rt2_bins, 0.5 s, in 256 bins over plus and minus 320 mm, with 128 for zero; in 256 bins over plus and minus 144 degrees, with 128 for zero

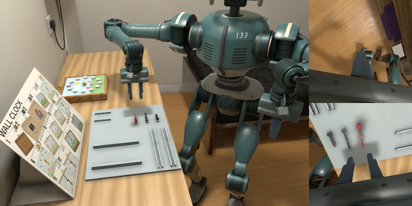R 347 -292 103, -1 -1 -100, 60 -80 0, 31. L 421 260 147, -1 0 -100, -8 -100 0, 0. Base. Camera 1197 288 690, -74 -43 -52, -48 87 -3

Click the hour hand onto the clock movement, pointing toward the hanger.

0 129 163 113 128 128 128 183 128 128 128 128 128 128 255 128 128 128
